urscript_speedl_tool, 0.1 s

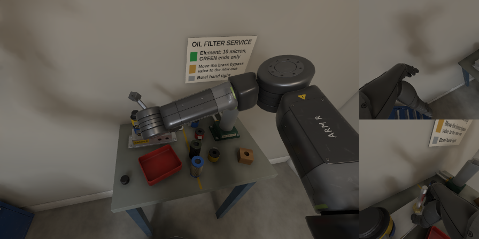R -57 437 398, -31 90 30, 70 0 71, 25, tips 15 19 124, 15 75 125, 6 43 74, -10 40 63, -22 40 58. L -448 119 243, 0 100 0, 21 0 -98, 96, tips 15 12 123, 21 -106 124, 4 -106 125, -13 -107 122, -28 -104 102. Base. Head -12 38. Camera 1307, 2 70 71, 100 -3 0

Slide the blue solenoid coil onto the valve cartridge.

speedl(in_tool([0.059, -0.004, -0.107, 0.00, 0.00, 0.00]), a=5) # right
rq_move(188) # right
set_thumb([0.000, 0.000, 0.000]) # right
set_index([0.000, 0.000, 0.000]) # right
set_middle([0.000, 0.000, 0.000]) # right
set_ring([0.000, 0.000, 0.000]) # right
set_little([-0.003, -0.004, 0.012]) # right
speedl(in_tool([0.000, 0.000, 0.000, 0.00, 0.00, 0.00]), a=5) # left
rq_move(0) # left
set_thumb([0.000, 0.000, 0.000]) # left
set_index([0.000, 0.000, 0.000]) # left
set_middle([0.000, 0.000, 0.000]) # left
set_ring([0.000, 0.000, 0.000]) # left
set_little([0.000, 0.000, 0.000]) # left
set_base([0.000, 0.000, 0.00])
set_head([0.00, 0.00])
